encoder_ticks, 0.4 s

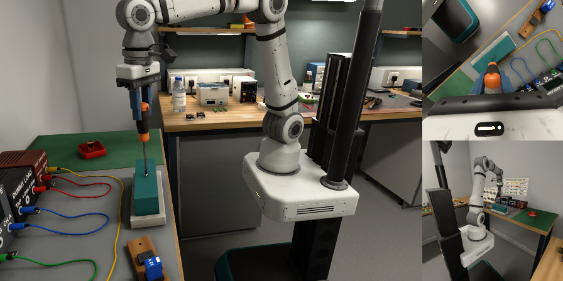R joints -22 14 88 0 78 -125, 525 187 262, 1 0 -100, 54 84 0, 31. Torso joints 425. Base. Camera 478 882 481, -17 -90 -39, -98 17 2
1797,2202,3051,2045,2934,622,31,425,0,0,2048

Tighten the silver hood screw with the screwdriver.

1799,2208,3050,2047,2934,1273,21,425,0,0,2048
